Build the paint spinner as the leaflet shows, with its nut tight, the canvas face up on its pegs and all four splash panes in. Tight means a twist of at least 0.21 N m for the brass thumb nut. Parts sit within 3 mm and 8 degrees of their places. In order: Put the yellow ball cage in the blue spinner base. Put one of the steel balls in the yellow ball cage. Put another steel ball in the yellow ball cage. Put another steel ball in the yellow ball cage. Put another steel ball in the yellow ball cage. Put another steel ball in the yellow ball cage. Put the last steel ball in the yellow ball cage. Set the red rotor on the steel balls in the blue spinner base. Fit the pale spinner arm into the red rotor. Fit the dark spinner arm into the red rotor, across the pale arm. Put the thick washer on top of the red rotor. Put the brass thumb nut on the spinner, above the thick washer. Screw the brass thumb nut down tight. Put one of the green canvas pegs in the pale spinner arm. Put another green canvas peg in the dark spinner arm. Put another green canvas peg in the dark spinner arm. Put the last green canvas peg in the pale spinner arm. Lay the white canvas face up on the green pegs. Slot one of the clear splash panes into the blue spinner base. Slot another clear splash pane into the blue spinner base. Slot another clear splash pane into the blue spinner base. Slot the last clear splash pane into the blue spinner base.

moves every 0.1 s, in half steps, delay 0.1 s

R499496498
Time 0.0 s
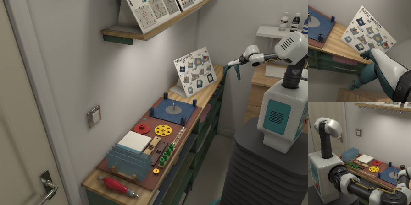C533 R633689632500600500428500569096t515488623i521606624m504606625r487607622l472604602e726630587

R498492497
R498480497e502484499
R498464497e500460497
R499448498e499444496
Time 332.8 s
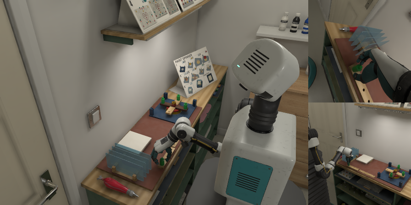C533 R512731474500600500402500480037t515521625i524573625m506573626r490540566l479539560e603701446

R499498498
Rt500506500i499495500m500494500
hold
Rt500506500i500495500m500494500
Rt500505500i500495500m500494500
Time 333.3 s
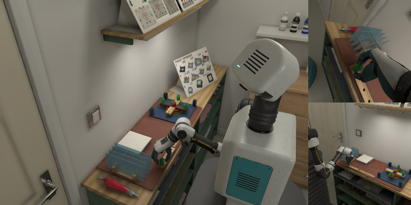C533 R512731474500600500402500480027t515526625i523569625m506567626r490540566l479539560e603701446

Rt500505500i500495500m500494500
Rt500505500i500495500m500494500
Rt500500499i500495500m500499499
Rt500503499i500499500m500497499
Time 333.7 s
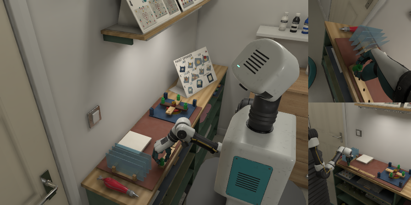C533 R512731474500600500402500480019t515529625i524563626m506562627r490540566l479539560e603701446

Rt500509498i500498499m500495498r500500499l500500499
Rt501515496i499496498m500493497r500500497l500500497
Rt501513497
Rr500500497l501500497
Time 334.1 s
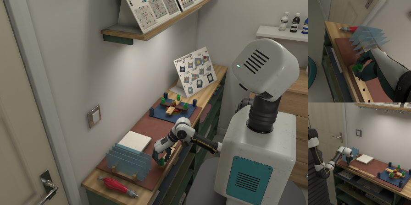C533 R512731474500600500402500480017t516530624i524563625m507562626r490540564l479540558e603701446

Ri499495499r500500497
Rt500512497r500500497l501501498
Rr500500497l500500498
R499492498
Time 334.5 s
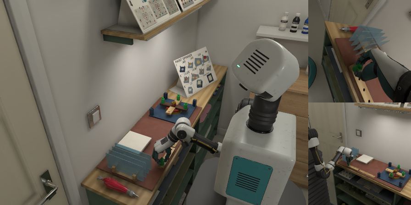C533 R512731474500600501402500480017t516530625i524563625m507562626r490540560l479540555e603701446

R499482498r500501497l500500498
R500472503
R500466513500502500500
R502470529498506501500r499501499l500501499
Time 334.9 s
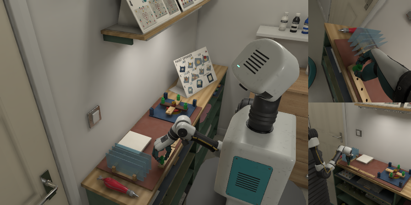C533 R512727474500600501402500480017t516530625i524563625m507562626r490541557l479540553e603701447

R504478550498512501500
R509486569499516498500
R510486584500518500500r500501499l500501499
R510486594500520500500
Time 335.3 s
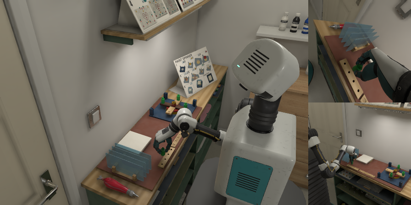C533 R513723486500600500401500489017t516530625i524563625m507562626r490541557l478541552e608694461

R511484601500522500500
R512484605502524499500
R512482605503524500500
R512482608501524502500r500501500
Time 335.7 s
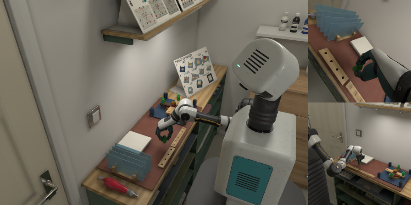C533 R516720508500600500400500505017t516530625i524563625m507562626r490542556l478542551e613682477

R513482610500524500500
R513482610502524499500t500513496i499494498
R513484607503524500500t501515496m499493498
R513484607503522500500t501516495i499493498m499492497
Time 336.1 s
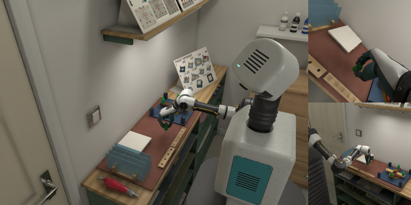C533 R518717532500600500403500522017t515530625i523563625m507562626r490543556l478542551e611673486

R513482607502524499500
R512482603502522499500
R512484595502520499500t501515496
R511486588503520500500
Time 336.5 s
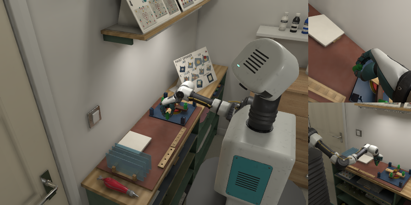C533 R521714555500600500407500538017t516531624i524563625m506562626r490543556l478542551e602670490

R508486578503518500500
R508488568502516499500
R507488558502514499500
R506490549502512499500
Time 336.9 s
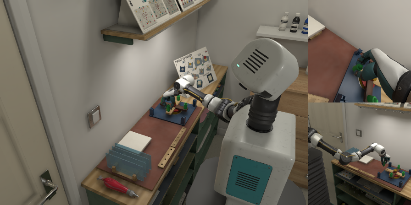C533 R523712572500600500413500550017t516531625i524563625m506562626r490543556l478542551e589668493

R505496539502508499500
R504502525503506500500
R502510509t500513496i499494498m500493497
R502510499t500511497m500494498
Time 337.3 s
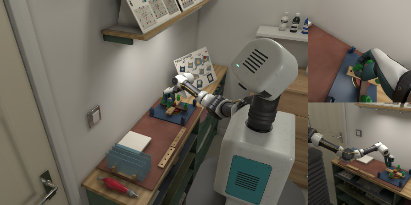C533 R524713580500600500416500555017t516531625i524563625m506562626r490543556l478542551e580664495

Rt500510497
hold
Rt500511497i499495499
hold
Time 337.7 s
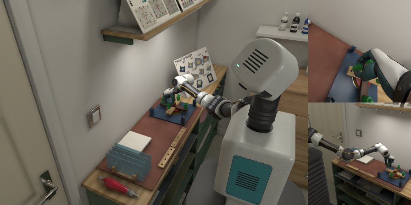C533 R524714580500600501416500555017t515530625i523563625m506562626r490543556l478542551e579664495

hold
hold
hold
R503494495
hold
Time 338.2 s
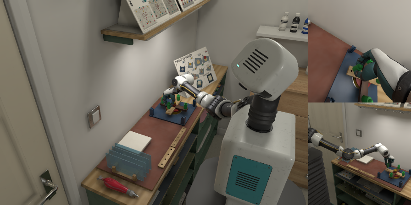C533 R524714580500600501416500555017t515530625i523563626m506562626r490543556l478542551e579664495

hold
R502494496
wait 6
R502500496
R502504496
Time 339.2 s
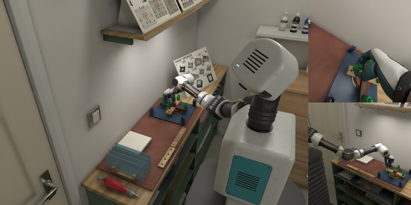C533 R524714580500600501416500555017t515530625i523563626m506562626r490543556l478542551e580664495

R501508494498500501500
R503508495
R503506495501500502500
R503506495501500502500
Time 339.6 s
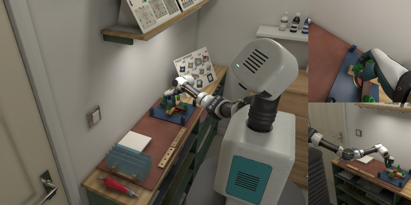C533 R524716580499600500416500555017t515530625i523563626m506562626r490543556l478542551e579664495

R502506496
R502504496
R502506496
R502508496
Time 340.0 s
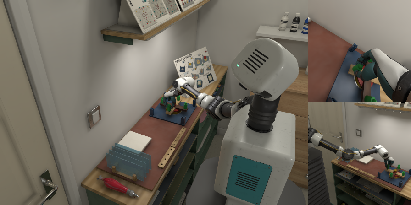C533 R525719580499600500416499555017t515530625i523563626m506562626r490543556l478542551e579665495

R501506494
R501506494
R501506494
R501504494501500502500
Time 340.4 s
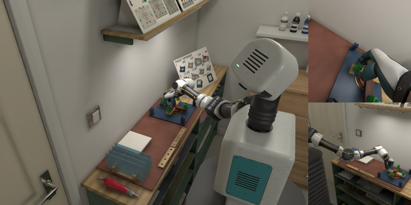C533 R525721580499600500416499555017t515530625i523563626m506562626r490543556l478542551e578665494

hold
hold
R502496496
hold
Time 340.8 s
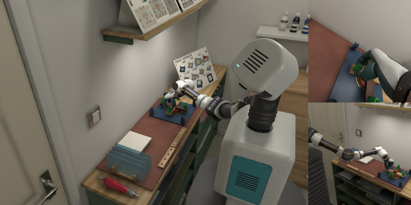C533 R524722580498600501416498555017t515530625i523563626m506562626r490543556l478542551e578665494

hold
hold
R499496496500502500500
R499496496500504500500
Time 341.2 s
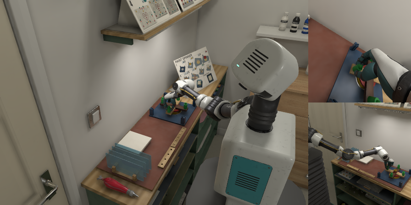C533 R524722580498600501416498555017t515530625i523563626m506562626r490543556l478542551e578665494

hold
hold
hold
Rt500508498i500496499m500496499
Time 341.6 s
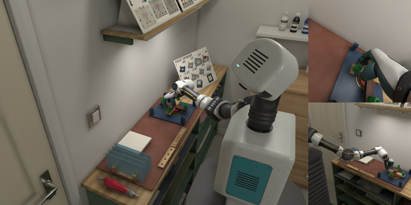C533 R524722580498600501417498556017t515530625i523563626m506562626r490543556l478542551e577665494

Rt500502500i500499500m500499500
Rt500499500i500501500m500501500
Rt500497500i500504500m500503500
Rt500495500i500506500m500507500
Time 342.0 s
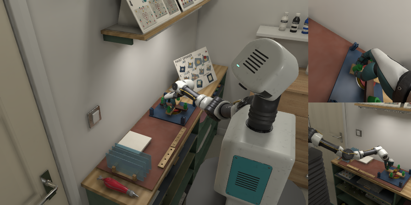C533 R524722580498600501417498556020t515529625i524564626m506563626r490543556l478542551e577665494

Rt500493500i500507500m500509499r500500503l500500503
Rt500496500i500504500m500505499r500499504l501498505
Rr500498507l501497504
Rr500499504l501498504
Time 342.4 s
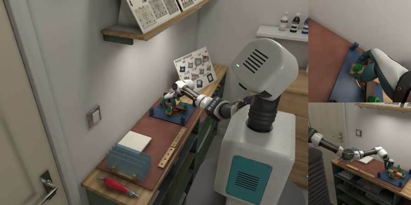C533 R524722580498600500417498556033t515523625i524571626m506571625r490542560l478540555e577665494

Rr500500503l500499504
R502492496r500500502l500500503
R502480496r500500502
R502466496
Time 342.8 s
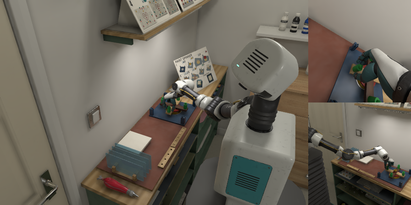C533 R524722580498600500417498556033t515523625i524571626m506571625r490541564l478539559e577665494

R502454496r500499501
R501452494
R501468494r500499501
hold
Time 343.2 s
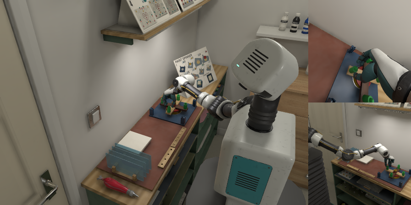C533 R524713580498600501417498556033t515523625i524571626m506571625r490540566l478539559e581665495

hold
R500496497
hold
hold
